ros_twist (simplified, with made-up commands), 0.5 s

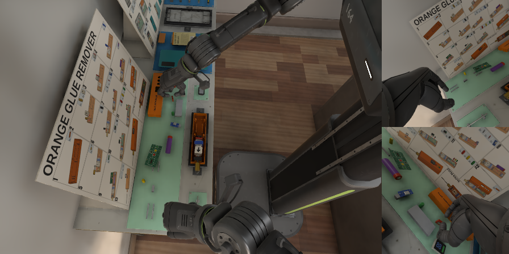R 443 -147 19, -1 1 -100, 98 19 0, 6, tips 14 26 91, 15 52 92, 5 37 63, -8 34 55, -18 32 50. L 382 220 128, 1 -21 -98, -100 0 -1, 9, tips 12 -24 105, 13 -55 105, 6 -36 62, -8 -34 55, -18 -32 50. Base. Camera 369 298 687, 1 -45 -89, -100 -6 2

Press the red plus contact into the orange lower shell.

right_twist: {linear: {x: -0.001, y: 0.001, z: -0.016}, angular: {x: 0.00, y: 0.00, z: 0.00}}
right_gripper: {position: 0.006}
right_thumb: {thumb_x: 0.000, thumb_y: 0.000, thumb_z: 0.000}
right_index: {index_x: 0.000, index_y: 0.000, index_z: 0.000}
right_middle: {middle_x: 0.000, middle_y: 0.000, middle_z: 0.000}
right_ring: {ring_x: 0.000, ring_y: 0.000, ring_z: 0.000}
right_little: {little_x: 0.000, little_y: 0.000, little_z: 0.000}
left_twist: {linear: {x: 0.000, y: 0.000, z: 0.000}, angular: {x: 0.00, y: 0.00, z: 0.00}}
left_gripper: {position: 0.010}
left_thumb: {thumb_x: 0.000, thumb_y: 0.000, thumb_z: 0.000}
left_index: {index_x: 0.000, index_y: 0.000, index_z: 0.000}
left_middle: {middle_x: 0.000, middle_y: 0.000, middle_z: 0.000}
left_ring: {ring_x: 0.000, ring_y: 0.000, ring_z: 0.000}
left_little: {little_x: 0.000, little_y: 0.000, little_z: 0.000}
cmd_vel: {linear: {x: 0.000, y: 0.000}, angular: {z: 0.000}}
